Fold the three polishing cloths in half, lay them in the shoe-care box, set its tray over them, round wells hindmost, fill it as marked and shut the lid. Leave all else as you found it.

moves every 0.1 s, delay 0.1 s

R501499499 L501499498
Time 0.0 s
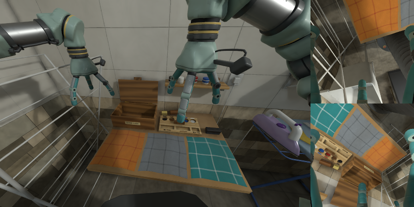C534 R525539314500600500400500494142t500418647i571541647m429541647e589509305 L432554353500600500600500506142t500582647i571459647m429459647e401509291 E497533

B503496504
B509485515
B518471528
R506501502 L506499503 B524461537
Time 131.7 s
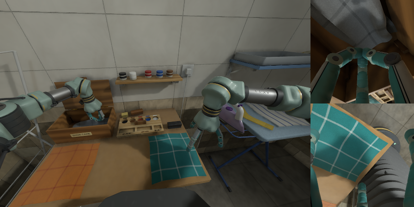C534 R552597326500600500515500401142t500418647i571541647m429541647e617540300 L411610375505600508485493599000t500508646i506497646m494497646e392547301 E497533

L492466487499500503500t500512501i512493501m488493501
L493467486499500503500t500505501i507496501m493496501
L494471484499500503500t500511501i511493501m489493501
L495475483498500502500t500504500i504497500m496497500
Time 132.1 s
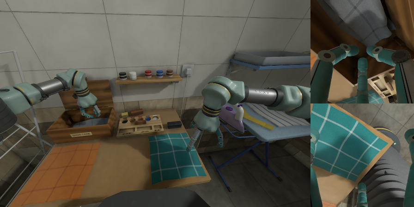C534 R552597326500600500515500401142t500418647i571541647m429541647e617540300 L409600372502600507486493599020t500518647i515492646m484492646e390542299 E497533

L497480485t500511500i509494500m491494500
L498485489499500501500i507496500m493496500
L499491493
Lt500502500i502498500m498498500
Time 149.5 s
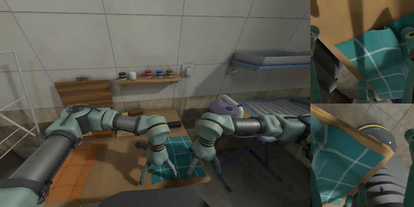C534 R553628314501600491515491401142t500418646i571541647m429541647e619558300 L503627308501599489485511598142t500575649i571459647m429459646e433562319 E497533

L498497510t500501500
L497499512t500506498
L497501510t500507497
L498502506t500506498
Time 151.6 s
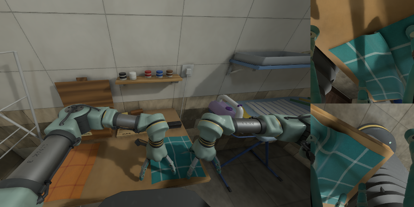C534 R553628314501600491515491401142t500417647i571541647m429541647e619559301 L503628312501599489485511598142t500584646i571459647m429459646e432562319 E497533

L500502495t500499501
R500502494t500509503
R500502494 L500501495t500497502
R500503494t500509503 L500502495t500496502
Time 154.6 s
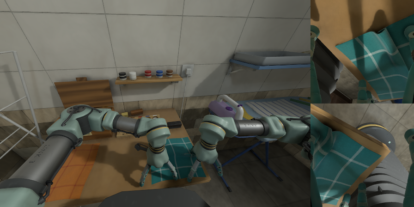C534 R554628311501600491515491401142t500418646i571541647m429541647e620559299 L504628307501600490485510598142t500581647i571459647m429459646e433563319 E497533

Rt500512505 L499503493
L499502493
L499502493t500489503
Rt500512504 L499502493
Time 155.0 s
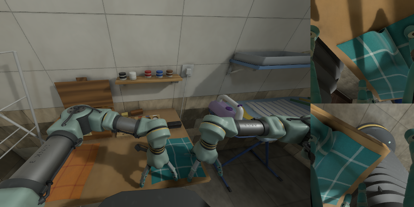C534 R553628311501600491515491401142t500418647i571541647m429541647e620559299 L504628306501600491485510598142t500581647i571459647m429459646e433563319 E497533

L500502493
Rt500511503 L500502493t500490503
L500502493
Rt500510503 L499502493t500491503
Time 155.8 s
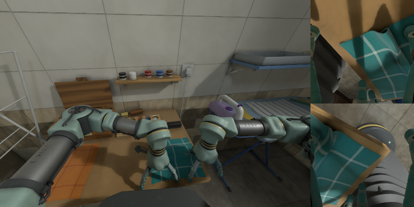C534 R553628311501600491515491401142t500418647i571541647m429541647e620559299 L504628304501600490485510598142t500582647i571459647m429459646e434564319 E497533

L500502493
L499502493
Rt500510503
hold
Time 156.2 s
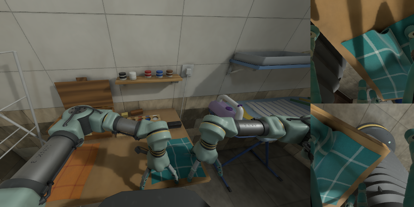C534 R554628311501600491515491401142t500417647i571541647m429541647e620559299 L504628303501600490485510598142t500582647i571459647m429459646e434564319 E497533

hold
R500498496 L499498496t500491503
R500495497 L499494497
R500492498t500509503 L499492498
R499492500t500503501i499500500m502499500 L499492500t500497500i498501500m502501500
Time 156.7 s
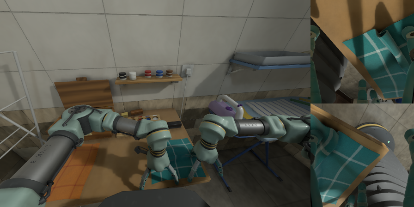C534 R554627311501599490515490402142t500423648i571541647m429541647e620558299 L504627303501599489485511598142t500576649i571459647m429459646e434563319 E497533

R498494501t500501500i493496502m507496502 L499494501t500500499i493504503m507504503
R498496502500500500500t500497498i497499500m503499500 L499496502t500503498i497501500m503501500
R498498503t500500499i494497502m505497502 L499498502501500500500t500499500i494503502m507504502
R498499503501500500500t500511502i484491504m516491504 L499499502t500490502i484509504m517509504
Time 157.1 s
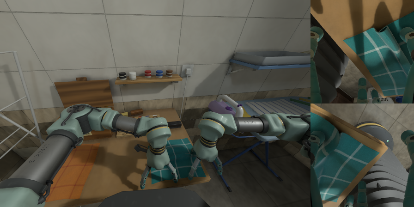C534 R553625311502599489515489402137t500424648i566538648m434538648e619557300 L504625304501599488485512598136t500575648i566462648m434462648e434562319 E497533

R498500503t500501499i498499499m501499499 L499500502t500499499i499501499m502501499
R498500502501500500500t500500498m497502497 L499500502501500500500t500501498i502499497
R498500503501500500500t500497497i505503496m494504496 L499500502t500502497i505497496m495497496
R498500503t500502499i500500498m499501498 L499500502501500500500t500498499i500500498m500500498
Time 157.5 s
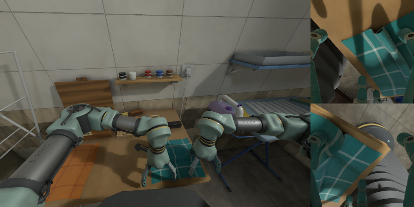C534 R553626313501599490515489402129t500428647i563536647m436537647e619558301 L504625305501599489485511598128t500572647i563464647m438464647e434562319 E497533

R498500503502500500500t500503500i498498499m502499499 L499500502501500500500m501500500
R498500502t500505500i496498500m503498500 L499500503t500491501i490506502m509505502
R498500502i497498500m504498500 L499500503502500500500t500496500i497502500m503502500
R498500502501500500500i496498500m504498500 L499500502t500496501i494504501m506504501
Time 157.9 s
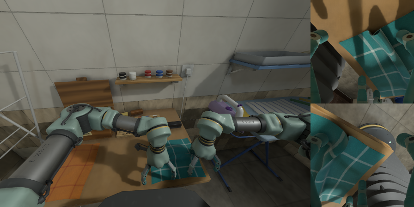C534 R553626314501600491515491401121t500433647i559534647m439535647e618558301 L504626306501600490485510598115t500565647i556467648m444467648e433562319 E497533

R498500503t500502500m504498500 L499500502t500488501i483510501m516510501
R498499503501500500500i495497500m504498500 L499500502501500500500t500499499i498501499m502501499
R498499503t500502500m504497500 L499500502t500501499i501499499m499499499
R499499503501500500500t500503500i495497500m504497500 L499500502501500500500t500502499i504498498m497498498
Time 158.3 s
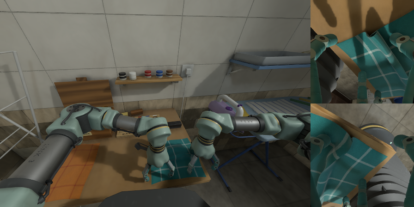C534 R552627316501600492515492401112t500435647i554531646m444532647e618558301 L503626307501600492485508599104t500562647i551471647m449471648e433562319 E497533

R499500503502500500500t500503500m504497500 L499500502501500500500t500497500m500500499
R498500503t500503500i496498500m504498500 L499500502t500494500i492504500m507504500
R498500502t500503500m504498500 L500500502501500500500i498501500m502501500
R498499503501500500500t500504500i496497500m504498500 L500500502502500500500t500492500i491505500m508505500
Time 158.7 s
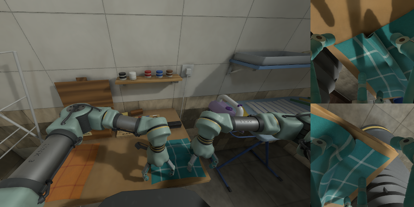C534 R552627317501600493515493401104t500438647i550529646m448530647e618558301 L503627308501600492485508599097t500558647i548472647m452472647e433562319 E497533

R498499503t500504500i497498500m504498500 L499500502t500499500i499501500m501501500
R498500503501500500500t500507500i495497500m504498500 L499500502t500498500i498501500m503502500
R498500502t500503500m504497500 L499499502501500500500t500499500
R498500502501500500500t500506500i495498500m504497500 L499499503t500497500i497502500m503502500
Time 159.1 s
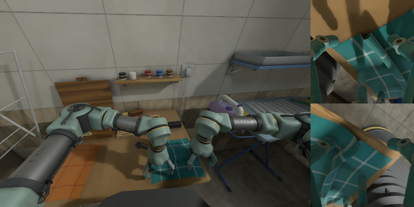C534 R551627318501600494515494401091t500445647i545526646m453527647e617558302 L504627309501600494485506599089t500554647i545474647m455474647e434561319 E497533

R498499502502500500500t500502500m504497500 L499499503501500500500t500496500
R498499503t500506500i496498500m504498500 L499500502501500500500t500495500i496502500m504502500
R498499503t500503500i497498500m504498500 L499500502t500495500i497502500
R498499503501500500500t500505500i496497500m505498500 L499500502502500500500t500495500i496502500m504502500
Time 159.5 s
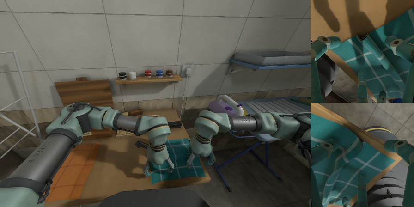C534 R551627320501600496515496401081t500450647i541524646m458524647e617558302 L503627311501600495485505599080t500549647i541476647m459476647e434561319 E497533

R498499503t500505500m504498500 L499500503t500495500
R498500503501500501500t500505500i496497500m504498500 L499499502t500494499i492504499m508504499
Rt500505500i496498500m504498500 L499499502501500500500t500497500i497502500m503502500
R499499502501500500500t500505500i496498500m504497500 L499499502t500494499i493504499m507504499
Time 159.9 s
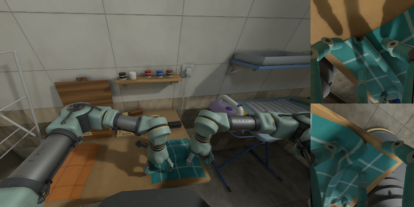C534 R551628321500600497515497401071t500456647i537521646m463522647e617559302 L503627312501600497485503599067t500543646i535479646m465479646e434561319 E497533

R499499503502500500500t500505500i496498500m504498500 L499500502501500500500t500485497i483510495m517510495
R498499503i496497499m504497499 L499500502501500500500t500495500i496502500m504502500
R498499503t500512497i484491496m515491496 L499499502t500499500i499501500m502501500
R498499503501500500500t500505500i496498500m504498500 L500499502501500500500t500501502i504498503m496498503
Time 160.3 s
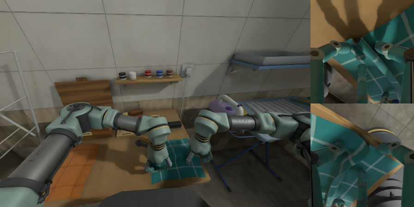C534 R550628322500600498515498401055t500463646i530517645m469517646e616559303 L503628313500600498485502599050t500535646i528484645m472484645e434561319 E497533

R498499503t500504500i499500501m501499501 L500499502t500498500i497502500m503502500
R498499503501500500500t500504500i496498500m504498500 L499500502502500500500t500499501i499501501m501501501
R498499502501500500500t500502501i499499501m501499501 L499499502t500496499i495503499m505503499
R498499502t500506499i492495498m509495498 L499499502t500488497i486508495m514508495
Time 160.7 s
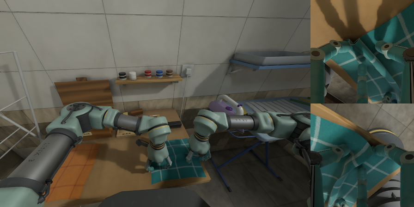C534 R550628324500600499515499401044t500469646i525515646m474515646e616559303 L503628314500600499485501599047t500533646i527485646m474485646e434560319 E497533

R498499501501500500500t500515495i482490492m518490492 Lt500498499i497501499m503502499
Rt500499501i502501501m498501501 Lt500502502i504497502m496497502
Rt500494502 Lt500505502m492495503
hold
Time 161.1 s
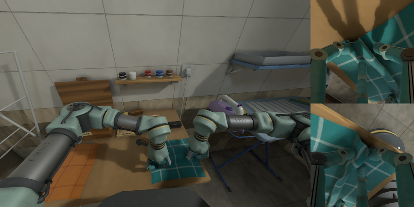C534 R550628324500600500515500401036t500472646i522513645m478512645e616559303 L503628315500600499485501599043t500531647i525485646m475485646e434560319 E497533

Rm495503501 L499499499
Li501500500
Rt500504500i496498500m504498500 Lt500496500i496503500m504502500
R499500499t500505500 L499500499t500495500m504503500
Rt500505500i496497500 L499501499i495503500m504503500
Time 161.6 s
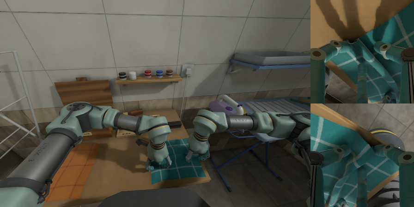C534 R550628324500600500515500401041t500471647i524514647m475514647e616559303 L503628315500600499485501599042t500529646i525486647m475485647e434560319 E497533

R499501499t500505500i496497500m505498500 L499502499t500495500i495503500m504503500
Rt500505500i496497500m504497500 Lt500495500i495503500m504502500
R500500500t500505500i495498500m504497500 Lt500495500i495503500m505502500
Rt500505500i495498500m505497500 L499500500t500495500i495503500m505502500
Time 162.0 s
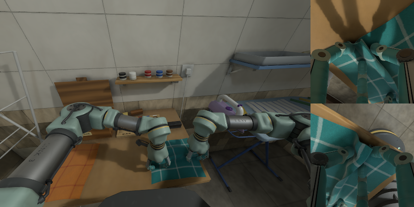C534 R550629324500600500515500401029t500477647i520511647m480511647e616559303 L503629315500600499485501599029t500523646i519489647m480489647e434561319 E497533

Rt500505500i495498500m505498500 Lt500495500i495503500m504503500
R499499500t500505500i495497500m505498500 Lt500495500i495503500m504503500
Rt500505500i495497500m505497500 Lt500495500i494503499m505503500
Rt500505500i495496500m505497500 Lt500495500i494504499m505503500
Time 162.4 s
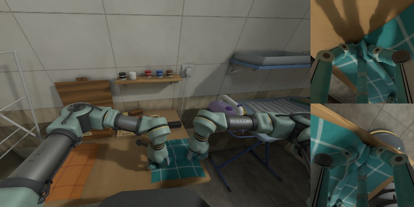C534 R550629325500600500515500401019t500483647i516510647m485509647e616559304 L503629315500600499485501599019t500517647i515491648m485491647e434561319 E497533

Rt500505500i499499499m505497500 L499499501t500495500i494504499m505503500
R498500501t500506500m505497500 Lt500495500i495503500m505503500
Rt500506499m506496499 Lt500494500i494503499m506504499
Rt500507499m502497499 Lt500494500i494504499m507504499
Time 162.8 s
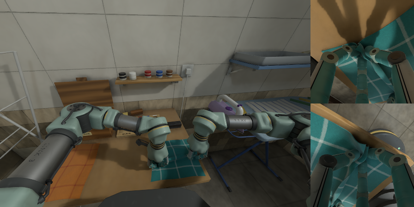C534 R550629325500600500515500401013t500488648i515509647m489508648e615559304 L503629315500600499485501599010t500512647i511493648m488493648e434561319 E497533

R500500500t500507499 L499500500t500498499i493505498m504502498
R500500500t500506500 Lt500493496i491506495m510506494
Rt500506497i494496497m507494496 Lt500482490i478514485m523514485
Rt500516491i481488489m520486487 Lt500474484i469519474m532519474
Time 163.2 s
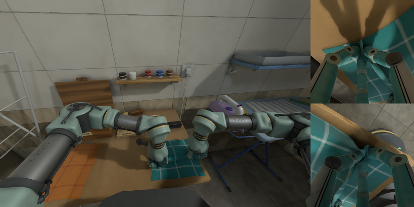C534 R550629325500600500515500401009t500492648i515510647m490508648e615559304 L503628316500600499485501599007t500510647i509494649m489493648e434561319 E497533

R500500499t500524483i471482479m531480475 Lt500472482i467520470m534521470
Rt500527481i471482477m533478471
hold
Rm525478475
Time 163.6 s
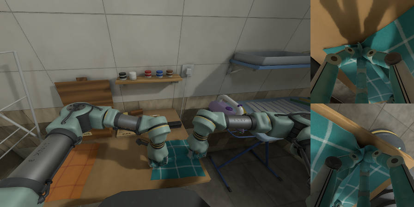C534 R550629326500600500515500401000t500493647i507506644m498508645e615559304 L503628316500600500485501599002t500508646i506494647m492494647e434561319 E497533

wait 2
R500497499i476484479 L499499498
R500495499 L499496498
R500492499t500527481m526478474 L499493498
R500490498 L499491499
R500488498 L499488499
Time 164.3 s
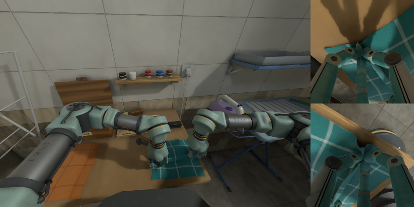C534 R549628325500600500515500401000t500493647i507506644m498508645e615559304 L503628315500600499485501599002t500508646i506494647m492494647e434560319 E497533

R500487499 L499487499
R500486499 L499487499
R500487499 L499488499
R499490499 L499490499
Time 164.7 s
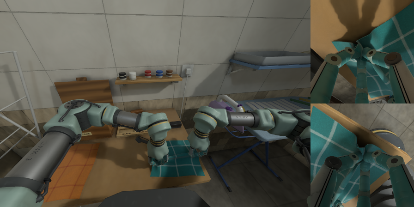C534 R550623325500600500515500401000t500493647i507506644m498508645e616556303 L504623316500600500485501599002t500508646i506494647m492494647e434557319 E497533

R499493499 L499493499
L498495499
hold
hold
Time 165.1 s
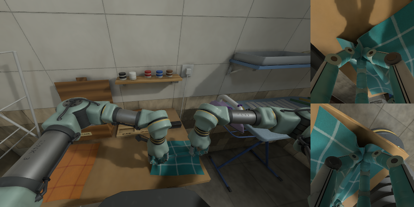C534 R550622325500600500515500401000t500493647i507506644m498508645e616555303 L503622316500600500485501599002t500508646i506494647m492494647e434556319 E497533

L499499498
hold
R500498499
R500494499 L499495499
R500489499 L499490499
R499483499 L499483500
